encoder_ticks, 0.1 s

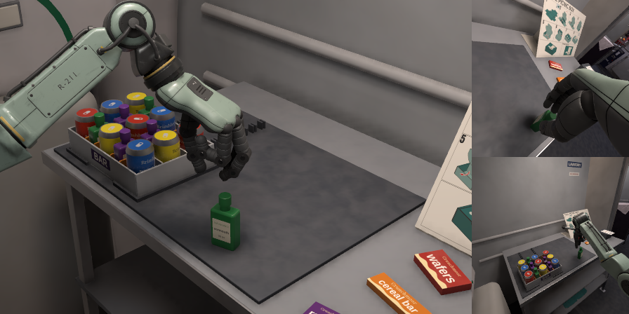R joints 32 -3 123 -27 -95 43, 396 -293 1005, 1 1 -100, 12 -99 -1, 26, tips 20 34 149, 30 79 150, 8 79 149, -13 48 80. Torso joints 790. Camera -464 -716 1556, 80 36 -49, 40 -91 -1
2412,2015,3451,1736,971,2533,26,20,34,149,30,79,150,8,79,149,-13,48,80,790

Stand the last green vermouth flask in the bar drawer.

2447,2022,3433,1715,974,2553,26,20,34,149,30,80,150,8,79,149,-13,49,79,790
